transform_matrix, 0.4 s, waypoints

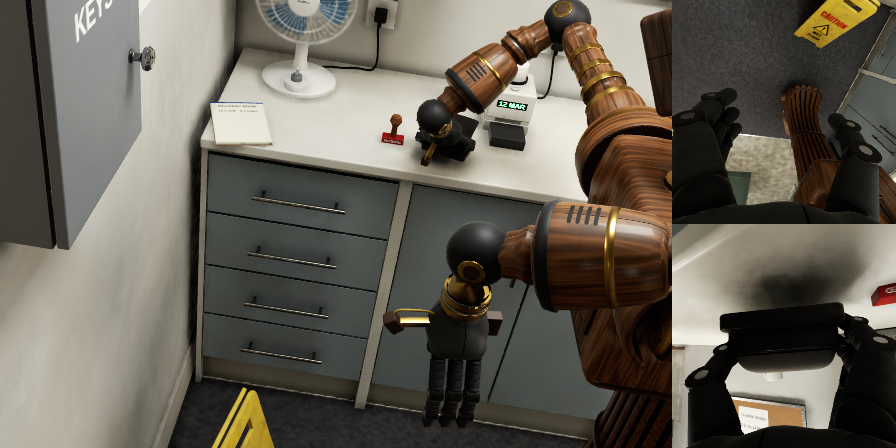R 367 -628 961, -27 -73 -62, 94 -35 0, 97, tips 0 -58 146, 23 62 147, 0 57 147, -23 86 142. L 425 364 1151, 0 -7 -100, 15 -99 7, 106, tips 0 63 145, 23 -60 147, 0 -60 147, -23 -60 147. Camera 584 1136 1949, 1 -81 -59, -99 -10 12
right matrix: 0.215 0.938 -0.272 0.367 0.587 -0.347 -0.732 -0.628 -0.781 -0.002 -0.625 0.961; gripper: 0.097; thumb: 0.000 -0.058 0.146; index: 0.023 0.062 0.147; middle: 0.000 0.057 0.147; ring: -0.023 0.086 0.142
left matrix: 0.989 0.147 -0.002 0.425 0.147 -0.986 -0.074 0.364 -0.013 0.073 -0.997 1.151; gripper: 0.106; thumb: 0.000 0.063 0.145; index: 0.023 -0.060 0.147; middle: 0.000 -0.060 0.147; ring: -0.023 -0.060 0.147

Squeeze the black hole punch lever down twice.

right matrix: -0.058 0.998 0.024 0.394 0.632 0.055 -0.773 -0.578 -0.773 -0.030 -0.634 0.987; gripper: 0.082; thumb: 0.000 -0.022 0.145; index: 0.023 0.028 0.147; middle: 0.000 0.023 0.145; ring: -0.023 0.089 0.139
left matrix: 0.875 0.483 0.005 0.401 0.468 -0.845 -0.258 0.347 -0.120 0.228 -0.966 1.119; gripper: 0.098; thumb: 0.000 0.061 0.146; index: 0.023 -0.055 0.147; middle: 0.000 -0.055 0.147; ring: -0.023 -0.055 0.147
